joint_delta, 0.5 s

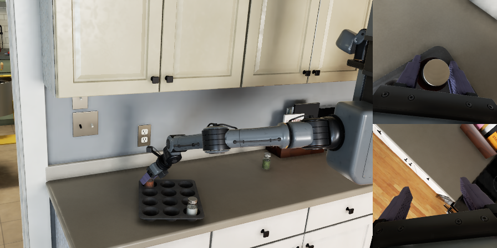R joints 67 119 -18 140 -72 49 -105, 274 -359 434, 42 33 -85, 86 -45 25, 94. L joints 67 76 -90 70 -33 -17 -64, 549 709 57, 51 37 -78, 59 -81 0, 54. Torso joints 585. Base. Camera -1091 1113 887, 90 -31 -31, -31 -95 6

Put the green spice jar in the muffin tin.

R500500500500500500500500 L528591533653428447535540 B500500500
